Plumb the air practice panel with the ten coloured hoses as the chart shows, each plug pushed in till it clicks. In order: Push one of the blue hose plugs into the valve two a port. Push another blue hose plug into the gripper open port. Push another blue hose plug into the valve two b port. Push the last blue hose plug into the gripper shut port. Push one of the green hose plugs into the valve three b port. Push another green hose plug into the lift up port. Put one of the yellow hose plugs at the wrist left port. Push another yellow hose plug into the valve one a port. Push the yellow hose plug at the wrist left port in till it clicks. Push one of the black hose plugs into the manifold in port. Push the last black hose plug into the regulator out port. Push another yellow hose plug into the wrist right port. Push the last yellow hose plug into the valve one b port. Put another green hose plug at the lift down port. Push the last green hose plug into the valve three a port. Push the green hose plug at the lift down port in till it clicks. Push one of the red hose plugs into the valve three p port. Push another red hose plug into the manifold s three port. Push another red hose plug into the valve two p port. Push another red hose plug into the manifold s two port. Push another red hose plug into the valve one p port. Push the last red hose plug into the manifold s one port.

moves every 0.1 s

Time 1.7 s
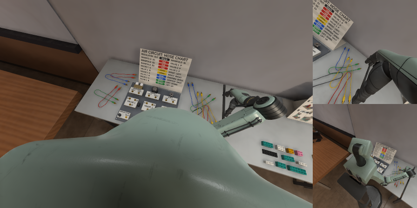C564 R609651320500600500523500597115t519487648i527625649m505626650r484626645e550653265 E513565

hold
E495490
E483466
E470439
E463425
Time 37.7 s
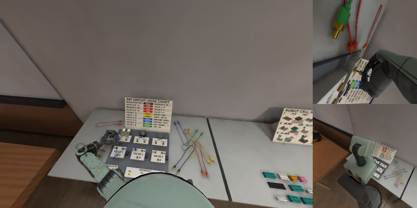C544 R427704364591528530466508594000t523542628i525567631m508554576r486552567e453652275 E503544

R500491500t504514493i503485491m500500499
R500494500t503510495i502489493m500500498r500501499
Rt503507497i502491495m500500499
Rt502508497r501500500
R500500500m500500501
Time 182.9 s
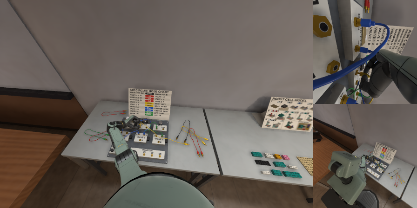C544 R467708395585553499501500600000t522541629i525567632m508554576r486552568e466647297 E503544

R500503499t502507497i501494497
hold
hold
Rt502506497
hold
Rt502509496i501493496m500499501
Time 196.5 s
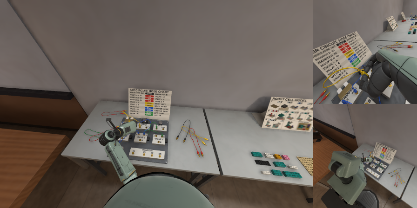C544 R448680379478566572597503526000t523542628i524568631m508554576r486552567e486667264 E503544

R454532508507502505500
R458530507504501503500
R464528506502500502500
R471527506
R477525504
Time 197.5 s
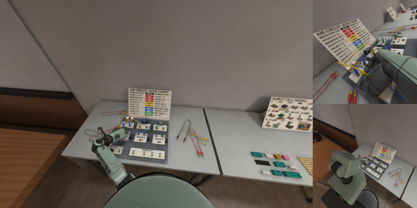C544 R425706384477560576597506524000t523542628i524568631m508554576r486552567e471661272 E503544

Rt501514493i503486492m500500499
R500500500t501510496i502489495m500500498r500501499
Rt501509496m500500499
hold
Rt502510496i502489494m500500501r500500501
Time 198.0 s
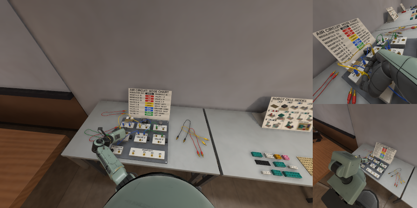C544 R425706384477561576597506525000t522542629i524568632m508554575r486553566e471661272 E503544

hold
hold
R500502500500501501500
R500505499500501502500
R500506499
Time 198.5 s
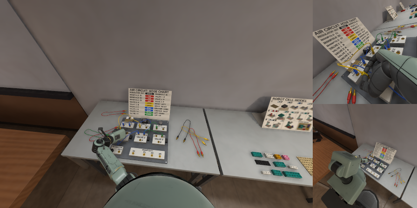C544 R425707384477560576597507524000t522542629i524568632m508554575r486552567e471661272 E503544

R501506499
R501505500
R500504500
R500503500
R500504499
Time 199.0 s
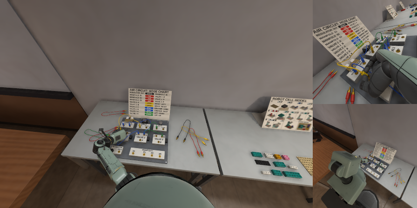C544 R425709384476560576597508524000t522542629i524568632m508554575r486552567e471661272 E503544

hold
hold
Rt502512495i503487493r500499500
Rt502514493i503486491
Ri502486492
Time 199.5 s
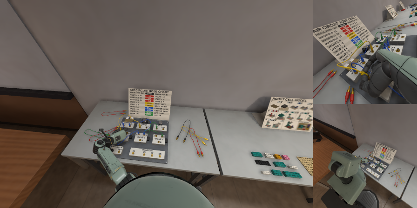C544 R425710383476560576597508524000t522542629i526567632m508554575r486552567e471661272 E503544

Rt501511495i500489493
Rt502513494i502487492
Rt502514493i503486491
Rt502516492i503484490
Rt502518491i500483489
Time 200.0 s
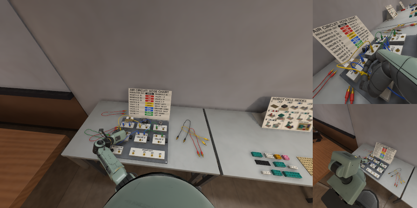C544 R425710383477560576597508524000t522542629i526567632m508554575r486552567e471661272 E503544

Rt502520490i500482488
Rt503521489i503480486
Rt503519490i503482488
Rt503521488i503480486
hold
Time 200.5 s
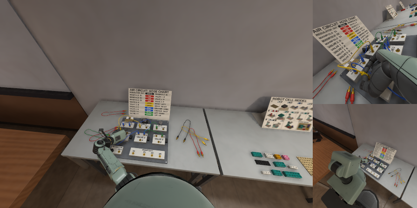C544 R425710383477560576597508524000t522542629i525567632m508554575r486552567e471661272 E503544

Rt503519490i503482488
Rt503521489i503480486
hold
hold
R501500500t503517491i503483489
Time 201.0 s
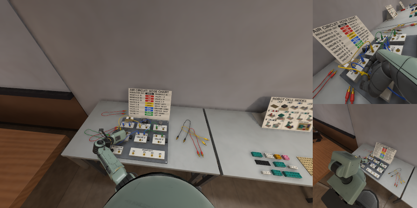C544 R425710383477560576597508524000t522542629i526567632m508554575r486552567e471661272 E503544

Rt502514493i502486491
R501500499t502512495i502488493
R501500496t501511496i502489494
R502500494t501510496i502490494
R502501494t501509496i501491495
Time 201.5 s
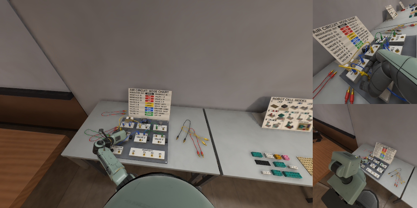C544 R425709382476560577597508524000t522542629i524567633m508554575r486552567e471662272 E503544

R502502494
R502503494t501509496
R502504494t500508496i501491495
R501504495
R501504496497500499500i501491495
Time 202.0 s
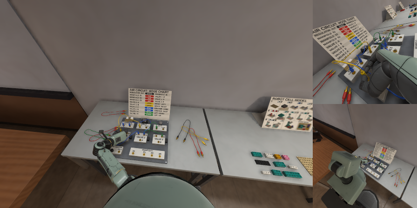C544 R426710380477561576597507524001t523541630i524568633m508554575r486552567e472663270 E503544

R500502498493500498500
R500502500490500497500
R499501500489500497500i502492495
R499501500491500497500
hold
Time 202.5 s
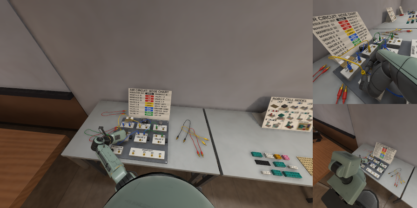C544 R426711380480573565597506523001t522541629i525568632m508554575r486552567e470661273 E503544

Rt500508497
R500501500
hold
hold
hold
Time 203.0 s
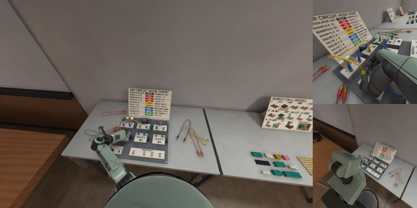C544 R426711380480573565597506523001t522541629i525568632m508554575r486552567e470661274 E503544

hold
hold
R500502500t501513495i502487493m500499502r500500502
R500502499t502519490i503482488
R500504499t503522488i504479486r500500501
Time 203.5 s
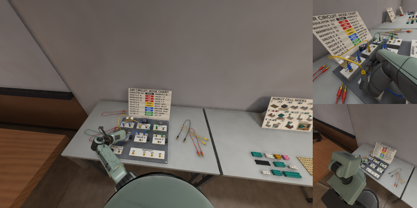C544 R426711380480573565597506523000t523541629i525568632m508553577r486552569e470661273 E503544

R500507499m500501500r500500499
R500508499m500501499
R499509500t502522488
R499510501
R499510501
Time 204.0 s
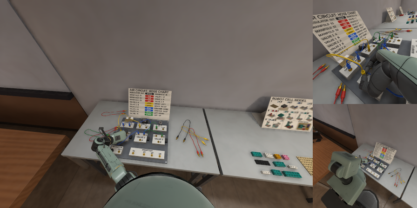C544 R426713380480573565597506523001t523541629i524568632m508554576r486552568e470661274 E503544

hold
R499509501
hold
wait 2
R499505500t502520489i504481488r500500501
R499502500501501501500t501511494i502491493m500498505r500499502
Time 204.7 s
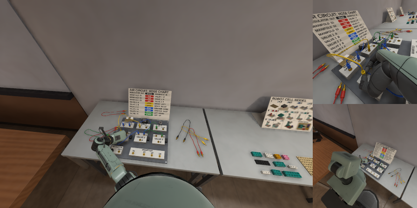C544 R426713380480574565597506523001t523541629i524568632m508554576r486552567e469661274 E503544

Rt500500498i500503497m500498510r500499506
R499501501t499496499i499508498m500501509r500498507
R498498502i499508499m500501506r500498508
R497495504t499495501i499507501r500499506
R497496504t500498501i499504501m500500502r500499507
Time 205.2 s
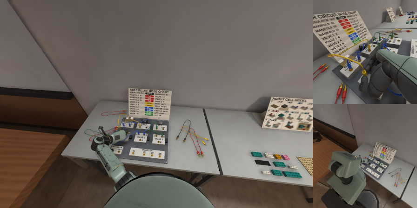C544 R426712380480573565597506522008t522538628i524576630m508553587r486549577e469660274 E503544

Ri500500501m500500502r500500504
R500499500t500501500m500499503r500500502
Rt500502500i500498500
Rt500505500i500496500r500500499
Rt500504500i501494500
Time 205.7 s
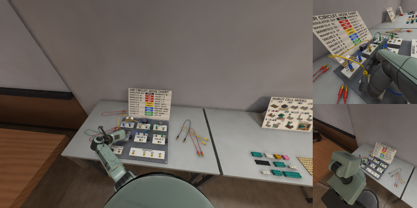C544 R425711380480573566597507522006t522539629i524575631m508552590r486549580e469660274 E503544

hold
Ri501494500
Rt500500498i500496498m500500499
Rt501509495i502489494m500500497r500500497
Rt502517491i503483490m500499496r500500496
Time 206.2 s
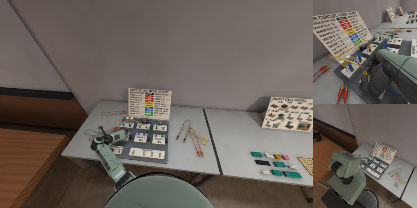C544 R425711380480573566597507522002t522540628i524570631m508552589r486549579e469660274 E503544

Rt503519490i504481489m500500496
Rt503518491m500500496r500500497
Rt503518491m500500496r500500497
Ri503481488m500500496r500500497
Rm500500496r500501497
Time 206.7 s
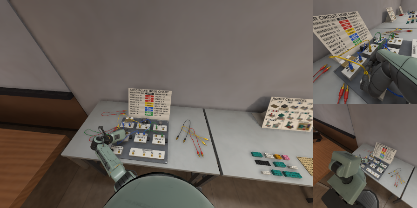C544 R425711381480573566597507522000t520543627i524569631m508552582r486549573e469660274 E503544

Rm500500496r500501497
hold
Rt505519491m500501497r500501497
hold
hold
R500503498m500501499r500501498
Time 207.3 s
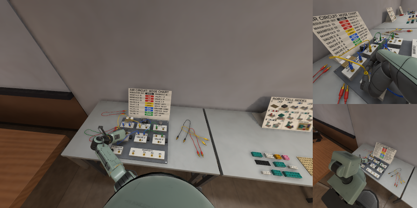C544 R425711381480573566597506522000t520543628i524569631m508553577r486550569e469660274 E503544

R500505498
R500507497
R500509497
R500511498
R500511498
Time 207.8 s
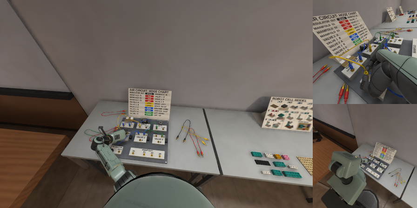C544 R425712381480572567597507522000t521543627i524569631m508554576r486551567e468660275 E503544

R500511497
hold
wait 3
R501508497t504516493i504483490m500500501r500500501
R501505497t503507497i502493495m500499505r500499505
R500503497t502497501i500505499m500499510r500497508
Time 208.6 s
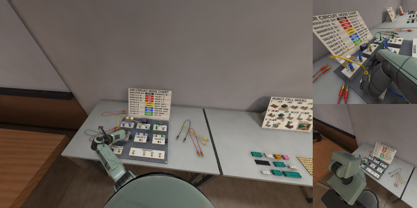C544 R425712381480572566597507522000t521543627i524569631m508554578r486551569e469660275 E503544

R501501497t501493502i499509500m499501509r500497509
R501500497t501491502i498509500m499500507r500499507
R501498497i498507500m500499505r500500505
R502491494t500498500i499504500m500500502
R504484491m500500502
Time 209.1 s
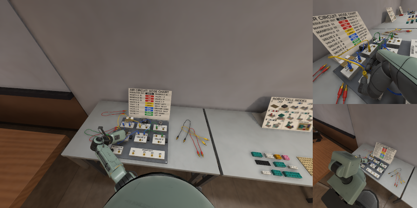C544 R426710379480573566597507522013t522534629i523579630m508553589r486548579e470661273 E503544

R507475489500499500500i500499500
R511467491499498500500i500498500
R520462498498497499500
R530462507497495499500
R542472516497492499500i500499500
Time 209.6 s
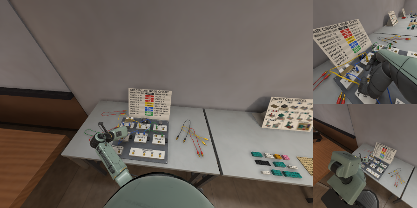C544 R435692377477575562596507527012t522535629i523578630m508553590r486548580e478665268 E503544

R551484520498490498500
R552492521500490497500
R549498519502491497500
R541510516502493497500
R532521512502495497500
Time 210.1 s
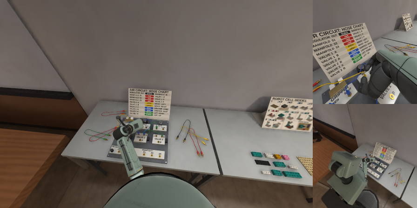C544 R460689386470577556590503544011t522535628i523578630m508553590r486548580e491668264 E503544

R522527508502497498500
R513528505502499499500
R506525502
R502521501
R501515500
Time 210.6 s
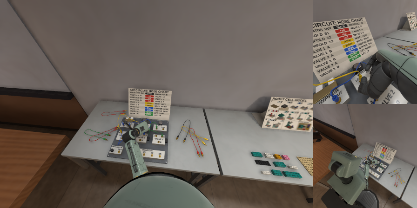C544 R467702389470577557588500547011t522535628i523578630m508553590r486548580e494669261 E503544

R500510500
R500505500
hold
hold
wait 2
R498505503r501500500
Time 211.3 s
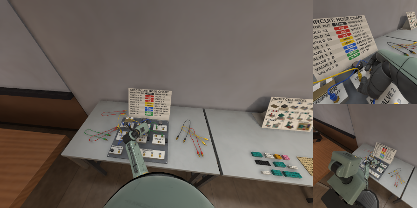C544 R468706389470577557588500547011t522535628i523578630m508553590r486548580e495669261 E503544

R497509506
R496509507
R496509507
R496507508
R496504509t500501500
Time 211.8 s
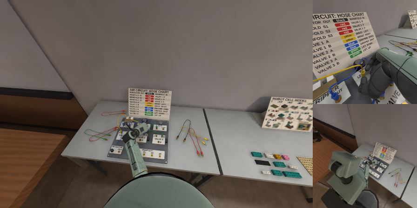C544 R465710393470577557588500547012t522535629i523578630m508553590r487548580e493668265 E503544

R497502506r499500500
hold
hold
Rt500501500i500498500
Rt500504500i501495500
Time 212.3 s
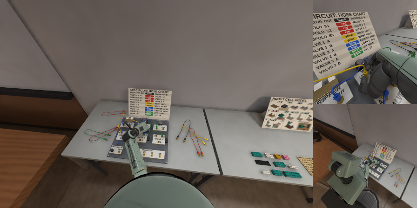C544 R465710394470577557588500547011t522536629i523578630m508553590r486548580e492668267 E503544

hold
Ri501495500
Rt500502500i500495500
Ri500495500
Rt500501500i500498500
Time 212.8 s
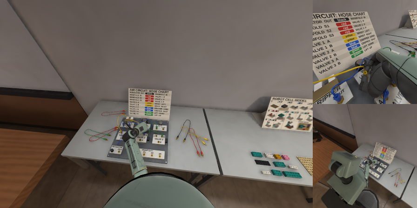C544 R465710394470577557588500547003t522540629i524571631m508553590r486548580e492668266 E503544

Rt500499500
Rt501507497i502492496m500500498r500500498
Rt502514493i503485492m500499496r500500496
Rt502519490i503481489
Ri503482489m500500496r500500496
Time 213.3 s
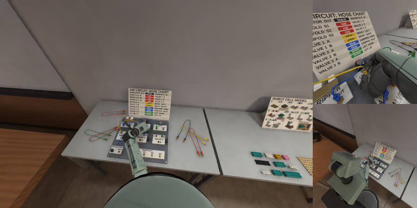C544 R465711394470577557588500547000t523541628i526569631m508552587r486548576e492668266 E503544

Rt502519491i503481489m500500496r500500497
Rm500500496r500500497
Rt503519490i503481488m500500496r500501497
Rm500500496r500501497
hold
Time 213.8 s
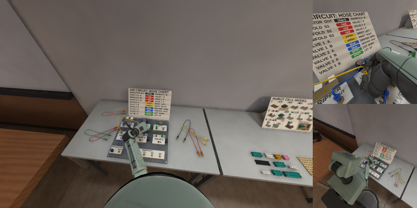C544 R465710395470576557588500547000t521542628i525569631m508552581r486549572e492668266 E503544

Rm500500497r500501497
hold
Rm500501497r500501498
R500501500r500502498
R500502500
R500504500
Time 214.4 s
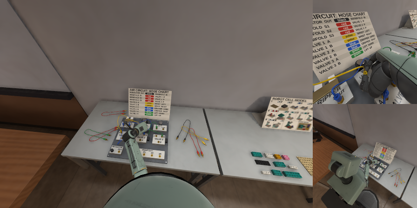C544 R465710395470576557588500547000t521542628i525569631m508553576r486552567e492668267 E503544

R500507500
R500509500
R500510500
R500511500
R500511500
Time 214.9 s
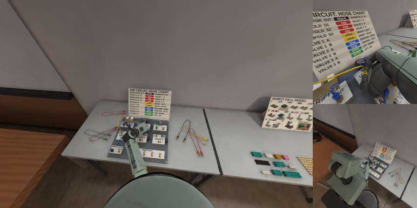C544 R465712395470576557588500547000t522542628i526569631m508553576r486552567e492668267 E503544

R500509500
hold
hold
hold
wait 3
R500506500t501510496i501489495
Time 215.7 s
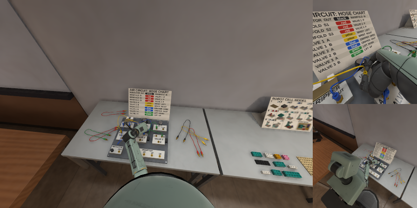C544 R464712395470577557588500547000t522542628i526569631m508553576r486552567e492668267 E503544

R500504500t500499500i500499500
R500503500i500501500
R500501499t500499500
Rt500499500i500501500
R501499498t500499500i500501500
